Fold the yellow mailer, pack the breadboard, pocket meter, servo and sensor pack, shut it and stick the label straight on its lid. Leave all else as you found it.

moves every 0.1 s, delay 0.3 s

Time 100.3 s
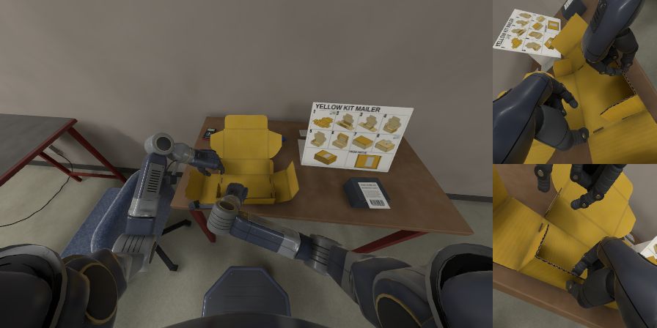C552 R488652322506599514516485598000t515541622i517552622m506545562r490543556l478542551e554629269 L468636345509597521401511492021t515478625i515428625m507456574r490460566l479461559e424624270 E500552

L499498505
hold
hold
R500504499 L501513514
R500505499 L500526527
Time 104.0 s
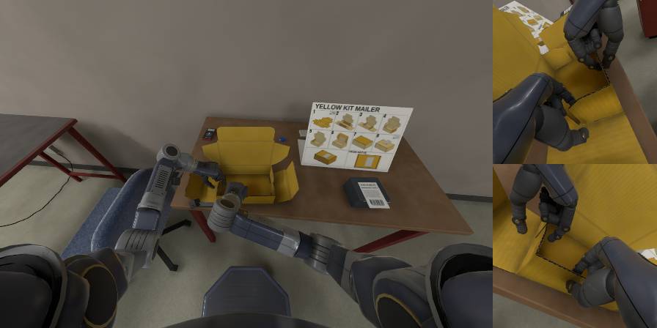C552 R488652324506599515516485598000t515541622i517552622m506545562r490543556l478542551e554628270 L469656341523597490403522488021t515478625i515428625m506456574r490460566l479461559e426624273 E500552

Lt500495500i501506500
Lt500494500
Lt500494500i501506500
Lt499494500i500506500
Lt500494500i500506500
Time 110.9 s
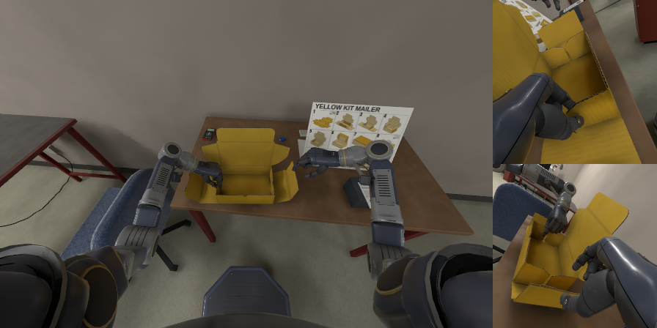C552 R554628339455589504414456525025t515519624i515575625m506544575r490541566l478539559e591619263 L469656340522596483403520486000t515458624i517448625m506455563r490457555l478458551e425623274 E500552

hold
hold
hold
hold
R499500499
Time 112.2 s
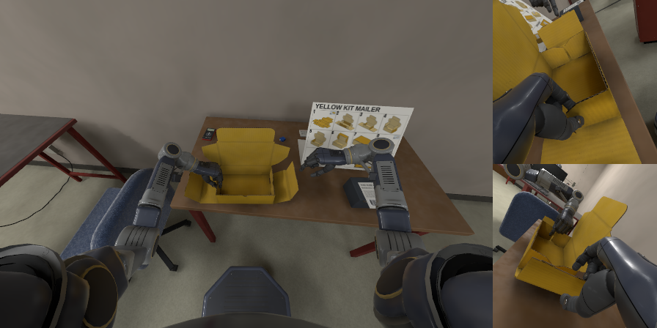C552 R560633342451587501414451515026t515518624i515576625m506544575r490541566l478539559e594615268 L469656340522596483403520486000t515458624i517448625m506455563r490457555l478458551e425623274 E500552

R485508497502497505500t500496500i500504500
R482504498502498504500
R481502499501500503500
R480501499500500503500
R479501499500500503500e494504498
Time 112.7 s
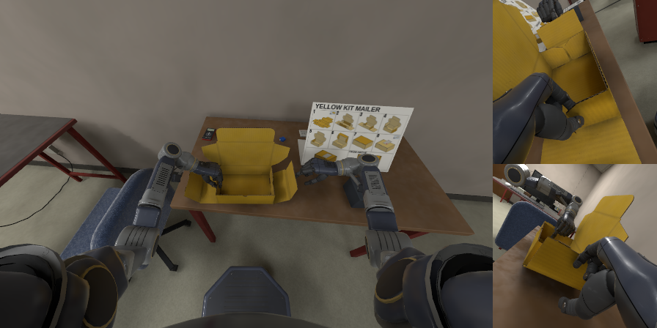C552 R557645341439579500422439512034t515513624i515581625m506544575r490541566l478539559e590617269 L469656340522596483403520486000t515458624i517448625m506455563r490457555l478458551e425623274 E500552

R475501499500500503500e493505497
R471500499500500502500e490506497
R467499499i499500500e489507497
R467499500
R470498503501500498500
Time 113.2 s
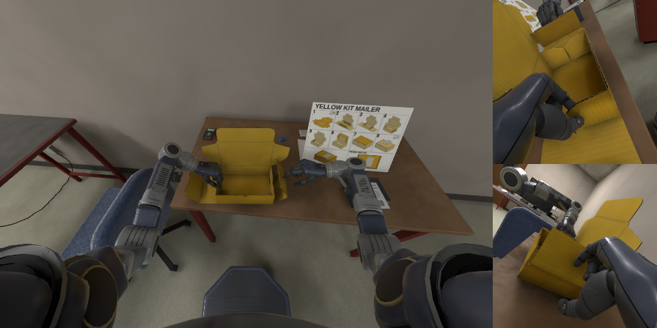C552 R546646341434575500425434512037t515511624i515583625m506544575r490541566l478539559e586620267 L469656340522596483403520486000t515458624i517448625m506455563r490457555l478458551e425623274 E500552

R475496506501500494500t500505500i500496500
R479496504500500489500t500506500i501495500m500500499l501500500
R483497501500501487500t501517498i502483498m500500497r500500498l501500498
R489498499500501491500t502530493i503471493r500500497
R496499499500500497500t501522496i502481496m500500497r500500497l501500497
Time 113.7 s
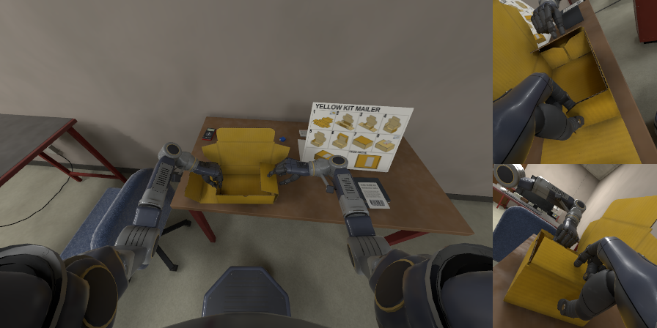C552 R530645343437577500423437511036t515511624i514582625m506544575r490541566l478539559e581623267 L469656340522596483403520486000t515459624i517448625m506455563r490457555l478458551e426623274 E500552

Rt501512498i501493499m500500497r500500497
Rt500502501i499503502m500500497r500500497l500500498
Rt500501501i499505502m500500497r500500497l500500498
Rt500504500i499502501m500500497r500500497l500500498
Ri500499500m500500497r500501498l500501498
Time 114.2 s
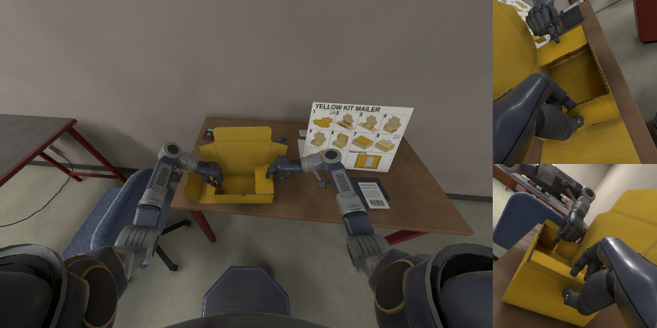C552 R526645343447585500416447512010t516527623i517562623m506544570r490541562l479539556e581622268 L469656340522596483403520486000t514459624i517448625m506455563r490457555l478458551e425623274 E500552

Rt501505499i500499500m500501499l500501499
R496503500500500495500t500502500
R491507500500499487500t500499500i500501500m500500502r500499501l500499501
R492509500500499485500t500498500i500502500
R496512499500500488500t500501500i500499500
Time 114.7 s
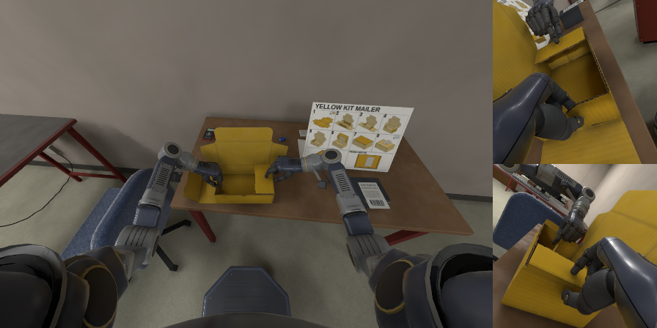C552 R526645343447585500416447512015t515525624i516566624m506544566r490541559l479540553e581622268 L469656340522596483403520486000t515459624i517448625m506455563r490457555l478458551e425623274 E500552

R499514499500500491500t500505500i499501501m500500507r500500506l500499506e503497502 Lt513466481
R501514498500500494500t501509499i500497500m500500505r499501504l500501503
R502513498500500496500t500503499i500498499m500500501r500500501l500501500
R500513497t500499500m500500498r500499496l500500497
R497515496t500497500i500501500m500500498r501499496l500500497
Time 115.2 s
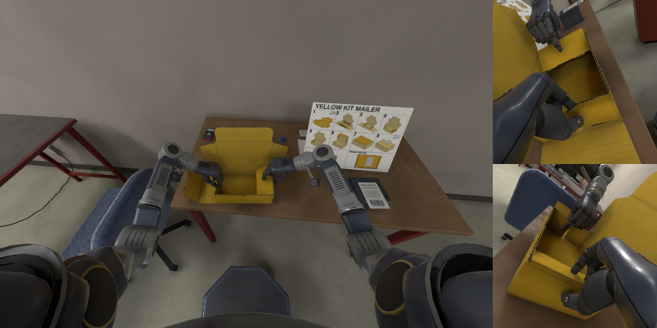C552 R524650343466594500407466511018t514522625i516568625m506543569r491540561l478539556e582621270 L469656340522596483403520486000t514458624i517448625m506455563r490457555l478458551e426623274 E500552

R496517496i500501500m500499500r500500498l500500499
R495517496t500498500i500502500m500499502l500500499
R495516496t500497500i500504500m500498505
R495516496t501497500i500508501m500499506r500500502l500500502
Rt501502500i499503501m500498515r500500508l501500506
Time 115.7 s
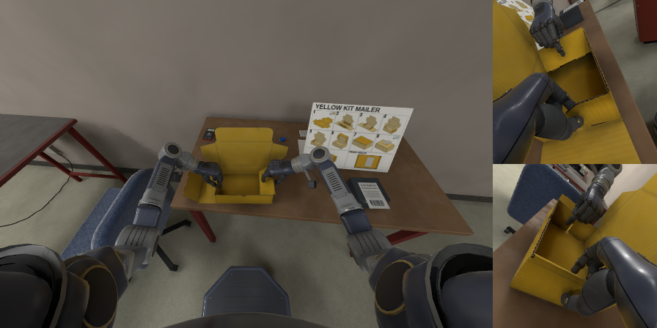C552 R524653344469595501405469511022t514519625i516568624m506546563r491540560l478540554e582621270 L469656340522596483403520486000t514458624i517448625m506455563r490457555l478458551e426623274 E500552

R501511496498500499500t502513499i501493500m500498513r500500507l501500505
R505505496497500496500t503527495i503478495m500498509r499501503l501500500
R507504496497499493500t503526494i503478494m500500503r500501498
R507503496498499491500i501485495r500500497
R507502497499500493500t502525492i501485495m500499500r500500497l500500498
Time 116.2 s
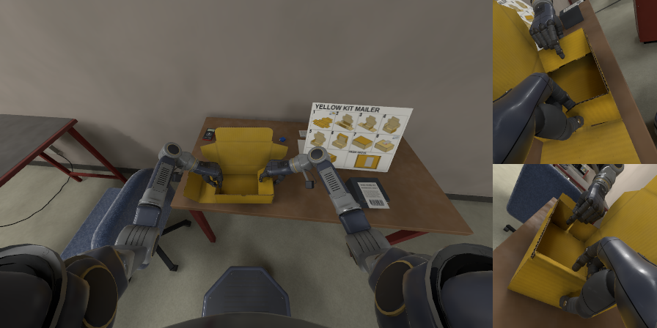C552 R523653344471596503405471511025t514518625i515572625m506544565r491540563l479539559e582621271 L469656341522596483403520486000t514458624i517448625m506455563r490457555l478458551e426623275 E500552

R506502498t503525492i502484495l500500498
R505502499499500500500t503526491i503484494r500501498l500501498
R503502499t503528490i503482493m500499500r500501498l500501498
Rt503529490i502480492m500499500
Rt503529489i502478491m500499500r499501499l500501498
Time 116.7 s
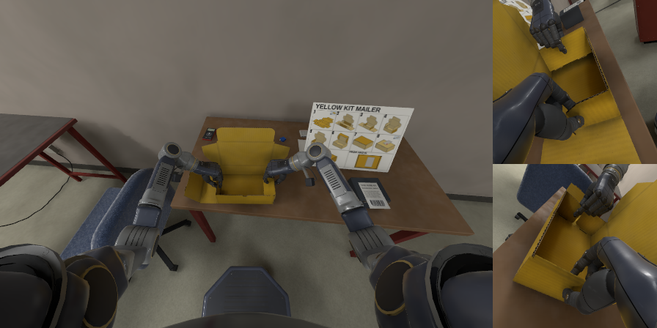C552 R526653343483599501402483511010t515527624i516559623m506546566r490540560l479540555e584620271 L469656340522596483403520486000t515459624i517448625m506455563r490457555l478458551e426623274 E500552

Rt504530488i505477490m500499500r499501499
Rt504530488i503476489
Rt503532487i500474487m500499500r500501499
Rt506533486
R500504499500500498500t506534485i505473486m500500499r500501499l500500499 Lt513466481
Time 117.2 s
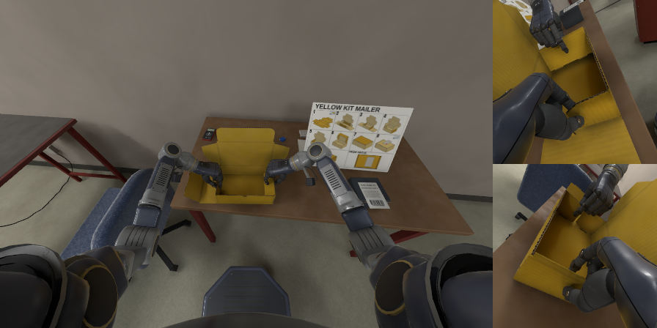C552 R527653343483599500402483511007t516530624i521559624m506545565r490542558l478541553e583620272 L469656340522596483403520486000t515459624i517448625m506455563r490457555l478458551e426623274 E500552

R500507499500500494500
R500510499500500492500t507535484i505471485
R500513499499500492500
R500513499499500495500
L500502499498500500500
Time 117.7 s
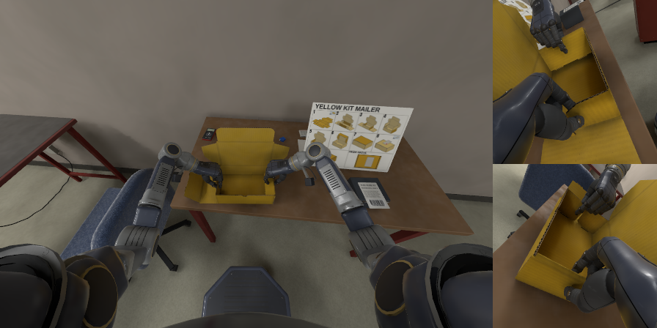C552 R527653343487599500401487511005t514531623i517558623m506546563r490543557l478541552e584619272 L469656340522596483403520486000t515459624i517448625m506455563r490457555l478458551e426623274 E500552

R501512499
hold
hold
R501506499499500505500
R501499499499500512500e501504493
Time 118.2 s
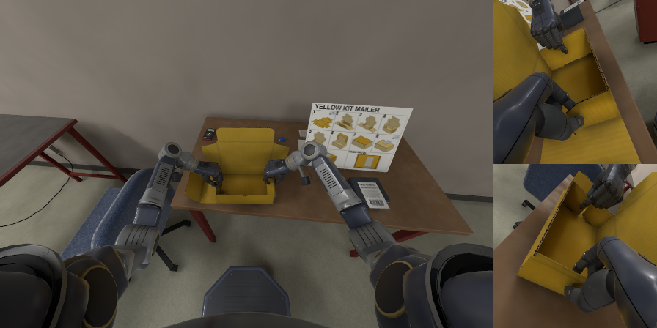C552 R527654343495600501401495511003t514532623i517556623m506546562r490543557l478541552e584618274 L469656341522596483403520486000t515459624i517448625m506455563r490457555l478458551e426623275 E500552

R501497499499500512500
R500497499
L500502498
hold
R499502499500500498500
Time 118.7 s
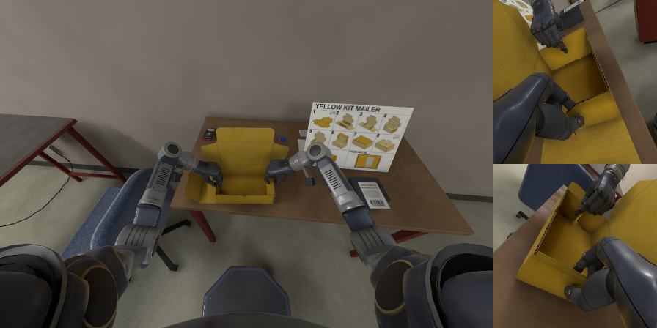C552 R527653343484599500402484511003t514532623i517556623m506546562r490543557l478541552e584619272 L469656340522596483403520486000t515459624i517448625m506455563r490457555l478458551e425623274 E500552

R499507499499500495500
R499509499499500493500
R499512499500500492500
R499513499t505532485r500500499
R500512499499500498500
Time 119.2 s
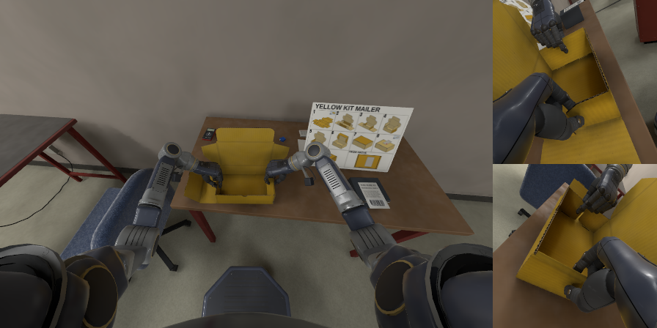C552 R527653343488599500401488511003t514533623i517556623m506546562r490543557l478541552e584619272 L469656340522596483403520486000t515459624i517448625m506455563r490457555l478458551e425623274 E500552

R500512499
hold
hold
R500506499499500504500
R501498499499500511500
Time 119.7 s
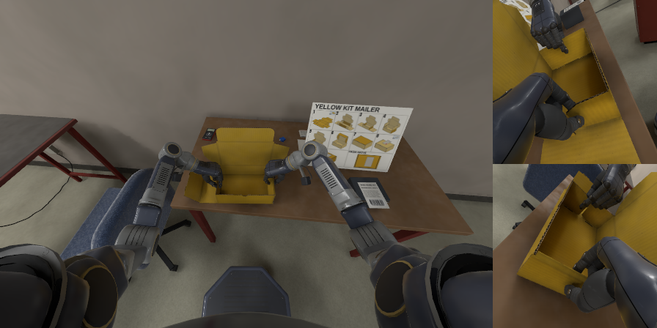C552 R527654343494600501401494511002t515533623i517555623m506546560r490543556l478541551e584618274 L469656341522596483403520486000t515459624i517448625m506455563r490457555l478458551e426623275 E500552

R500496499499500511500
hold
R499498499500500502500
hold
R499502499500500498500
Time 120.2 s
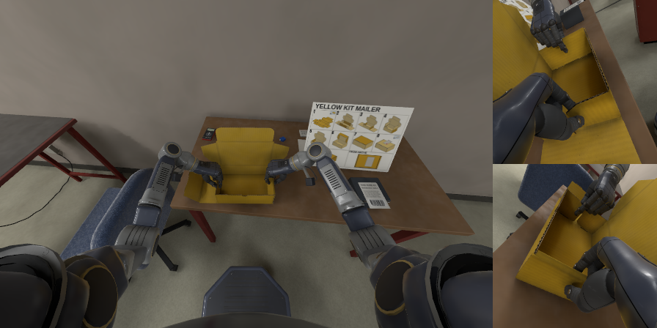C552 R527653343484599500402484511002t514533623i517555623m506546562r490543556l478541551e584619272 L469656340522596483403520486000t515459624i517448625m506455563r490457555l478458551e425623274 E500552

R499507499500500494500
R499509499500500493500
R499512499499500493500
R499513499499500495500
hold
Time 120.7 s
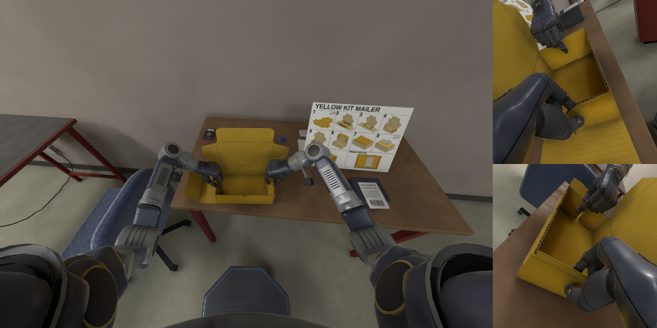C552 R527653343489599501401489511002t514533623i517554623m506546561r490543556l478541551e584619272 L469656340522596483403520486000t515459624i517448625m506455563r490457555l478458551e425623274 E500552

hold
hold
R502511497t502517494i502487494m500500501 Lt508482493i504519492
R504510497t499500500i500499500 L500501498t501500500i500501500
R504508497t500498500i500501500 L500499498t500501500i500499500
R504506497t500498500i500502500 L500494498500499501500t501502500i500498500
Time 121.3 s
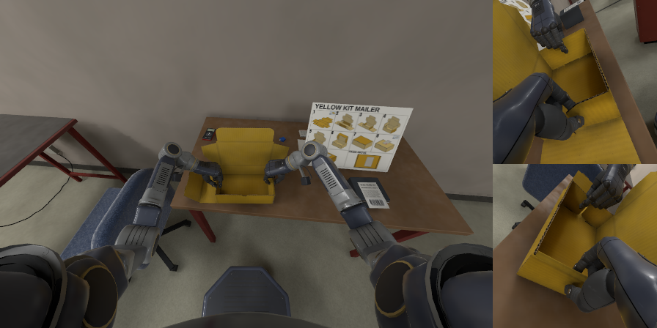C552 R527654344494600501401494511001t515534623i517554622m506546560r490543556l478541551e584618274 L469656341522596483403520486000t515459624i517448625m506455563r490457555l478458551e426623275 E500552

R504505497t500497500i500503500m500500501 L500475498502496503500t501503499i500497499
Rt501495500i500506500m500500504r500499502l500500501 L496456498503493505500t501508500i499492499m500500502r500501502l500501502
Rt501495501i499509501m500496507r500499504l501499504 L481457499504491506500t500516500i499483499m500503504r500502506l500500503
Ri498510502m500499511l501499503 L464468501504490507500t500518500i499481500m500501507r500501504l500501503
Ri498508502m500499512r500499506l501498505 L453481504504490507500t500513500m500500504r500503504l501502505
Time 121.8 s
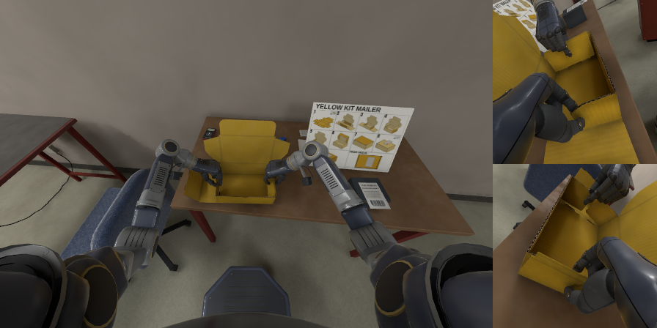C552 R528654342494600500401494511008t514530623i517559623m506546560r490543556l478541551e584618273 L469649340520597485403517482000t515463624i516444625m506455563r490457556l478458551e426623273 E500552

Rt500500501i498505501m500498514 L451492506504490507500m500499506r500502503l501501503
Rm500501517r500499504l500499504 L455507508505490508500m500500505r500501503l500500503
Rm499502516r500500502 L462516509505490508500r500500502l500500502e492501489
Ri500498500m499504515r500500502 L477513506503494505500m500500502r500500502
Ri501497500m499505515
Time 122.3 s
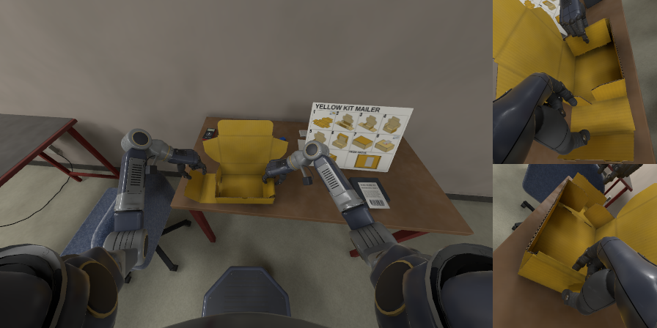C552 R528653343494600501401494511017t515525624i514573626m507542567r490541564l479539558e585618273 L447637343509600496407507465027t515482624i515424625m506457571r490461563l478460557e420622272 E500552

Ri501495500m499506515 L500501501r500499501l501500501
Ri501494500m499505514 Lr500499501
Ri501494499m499505514 Lr500499501
Ri501493499m500506515 Ll500501501
Ri501493499 L500501501
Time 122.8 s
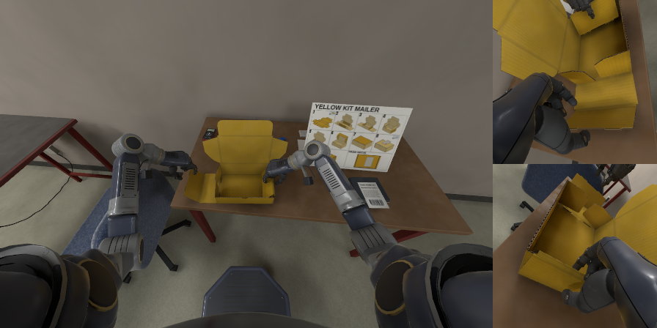C552 R528652343493600502401493512017t515526625i514574626m506541572r490541566l478539559e584619274 L439641345503600500409503459027t515483624i515424625m506457574r490460565l479460559e417622269 E500552

Ri501492499 L499501502
Rm498507514
Ri501492499m498508514
Ri501492498
Ri500491498
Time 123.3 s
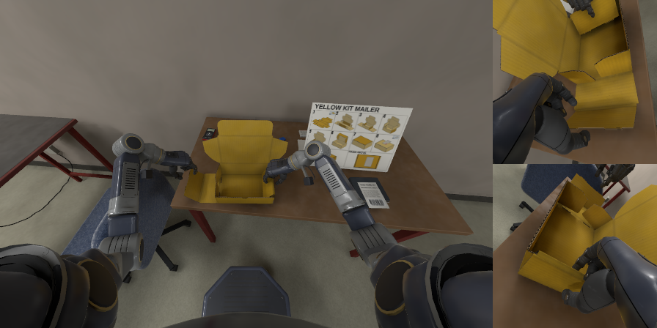C552 R528652343493600502401493512016t515526625i515572626m507541572r490541566l478539559e584619273 L438642346503600500409503459027t515483624i515424625m506457574r490460566l479461560e417622269 E500552

R498511498497500499500t500505500i500496499m500503505 L500501500
R498508499497500502500i500498500m500502503
R498506499498499505500t500506500m500501502
R500506498499499507500t501507498i501489498m500501502r500500499l501500499
R502505498499500506500t502515494i503480494m500501500r500500497l501501497
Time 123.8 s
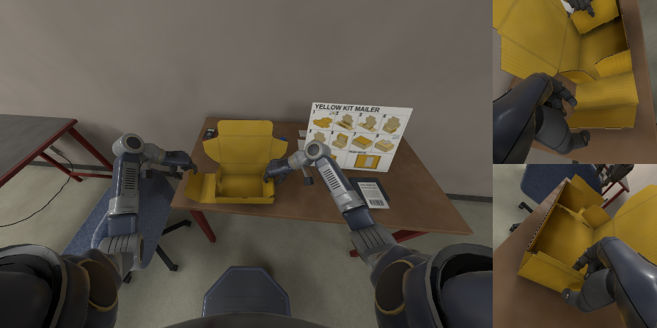C552 R528652343491600501401491512013t515528625i515571626m506543572r490541566l478539559e584619273 L438642346503600500409503459027t515483624i515424625m506457574r490460566l479461560e417622269 E500552

Rt503526488i505471488m500501498
Rt504532484i505470486m500500497r500500497l501500497
Ri502474488m500500497r500500497l500500498
Rt504531485i501473487m500500497l500500498
Ri503473487m500500497r500500497l500501498
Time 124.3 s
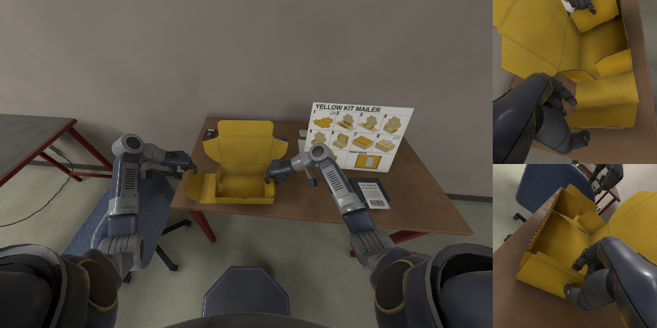C552 R528652342482598501402482512004t516534623i521561624m507544568r490541563l479540557e584620270 L439642345503600500409503459027t515483624i515424625m506457574r490460566l479461560e418622268 E500552

Rm500501498l501501498
Rt507530485m500501498r500501497l500501498
hold
hold
Ri504472487r500501498l500501499
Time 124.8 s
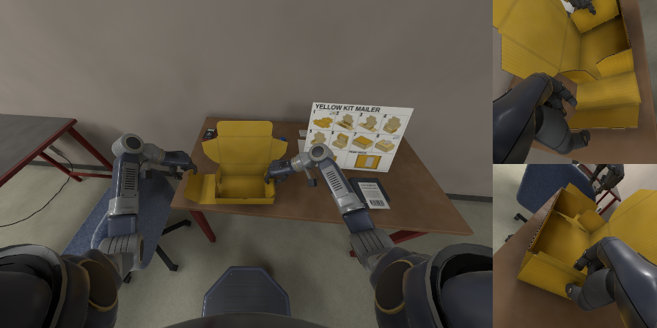C552 R528653342482598500402482512002t514536622i517562624m507545564r490541559l479540553e584620270 L438642345503600500409503459027t515483624i515424625m506457574r490460566l479461560e418622268 E500552

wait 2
L506499497501505497500
L511499494501510494500
L513499493501513493500
Rt508530485r499501499 L513499494502513493500
L513499494502513493500
L513500493502513493500
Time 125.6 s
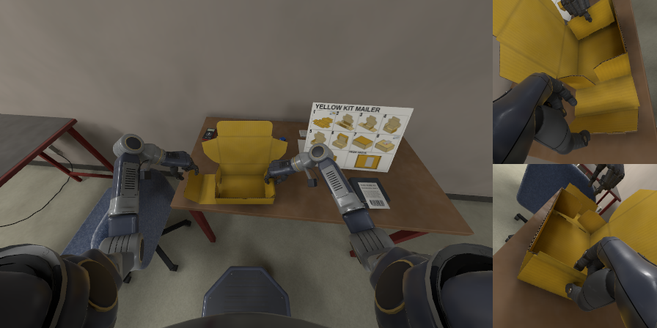C552 R527653342482598500402482512002t514536622i516562624m507545563r490542556l478542551e584620270 L441642344508600501406507466027t515483624i515424625m506457574r490460566l479461560e418622269 E500552

L513500494502512493500
L512499494501511493500
L508499496500507496500
L503500498500503499500
hold
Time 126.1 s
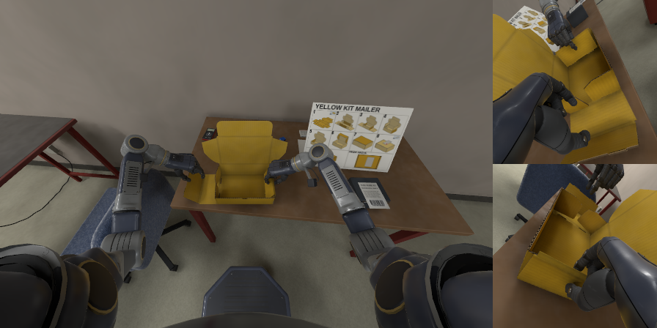C552 R527653342482598500402482511002t514536622i516562624m507545563r489543556l478542551e584620270 L449641341521598501403521490027t515483624i515424625m506457574r490460566l479461560e419622270 E500552

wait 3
L500499499
hold
Rt509530485i505473488
hold
hold
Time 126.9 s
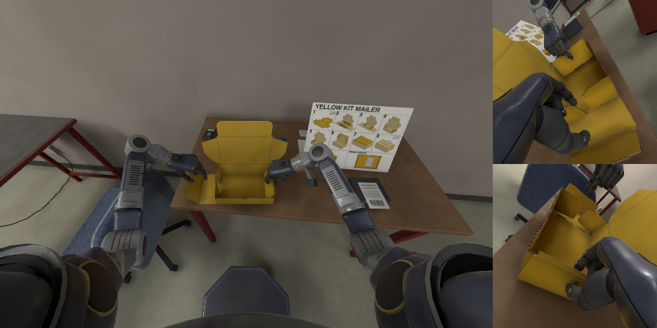C552 R527653342482598500402482511002t514536622i516562624m507545563r489543556l478542551e584620270 L451641340524597500403524496027t515483624i515424625m506457574r490460566l479461560e419621271 E500552

Lt504498501i500496501m500500501
Lt528485499i501481499m499501515r500501505l500500501
Lt548463487i505458491m497471545r498491535l500500514
Lt546444469i509448480m497419543r493449553l492477540
Lt519436457i509457475m499399511r493405529l483434535
Lt491449462i507477482m501428484r495414498l480422508
Lt485472480i503491491m501471483r499453482l487445485
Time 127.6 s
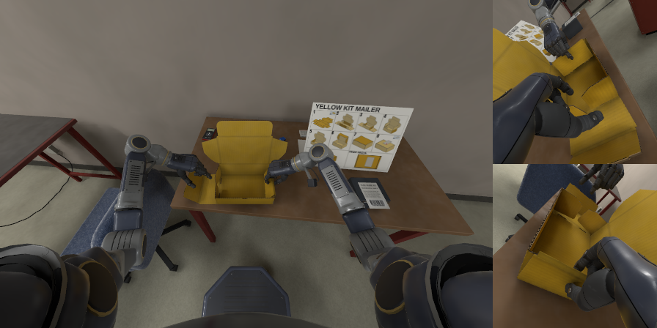C552 R528653342482598500402482511002t514536622i516562624m507545563r489543556l478542551e584620270 L451641340524597500403524496026t556458618i518391621m504443611r489458591l479462571e419621271 E500552

Lt493491493i501496496m501490491r500486490l498478485
Lt494497499m500494495r500492492l501492493
Rt505516494i502486495 L502509499504500500500m500495495r500494494
Rt499500500i500499500 L505525500510500500500i500499498
Rt500499500i500501500 L507533500513500500500m500499499l500499499
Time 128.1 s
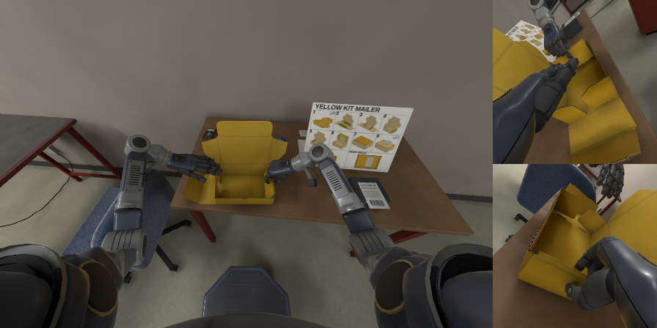C552 R527653342482598500402482511002t514536622i516562624m507545563r489543556l478542551e584620270 L451641340524597500403524496030t560398574i526356597m504350605r483360603l459379588e419621271 E500552

Rt500498500i500502500 L506531500511500500500l500499498
R501503500t501497500i500503500 L504524500507500500500i500499498
Rt501492500i500504500m500499503r500499502l500499502 L502518499
Rt501490501i500506501m500499505r501497503l500500503 L501514499l500499499
Rt501493501i500506501m499499510r500498506l500499504 L500512499
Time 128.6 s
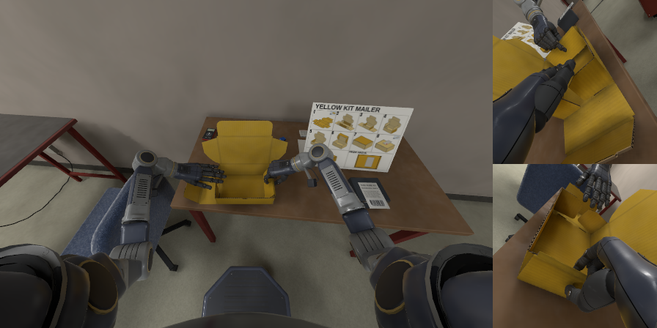C552 R527653342482598500402482512008t514533623i515566624m507545563r489543556l478542551e584620270 L453654341524596516403525500029t555396575i526358599m504346602r483355598l460377585e424626264 E500552

Ri500505501m499499508r500499504 L500509499
Ri500503501m499500507l501498504 L500505499l500499498
Rm500500508r500500502 Li503499498
Rt500500501m500501509r500500502l501499503
Rm500501510r500500502 Li504499498l499499499
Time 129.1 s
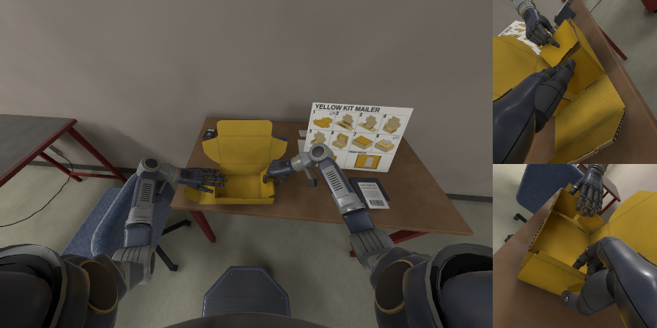C552 R528652342482598501402482512021t515523624i515576626m506543568r490540561l478540556e584620271 L453661341525595517403525500030t555396575i524357598m504346602r483355598l460377585e425628262 E500552

Ri500498499m500502510r500500502 Li504499497
Ri500497499m500503510r500500502
Rm500504510 L500502499i504499497l500498498
Ri500496500m499505510r500500501 Li503499497
Li503499496
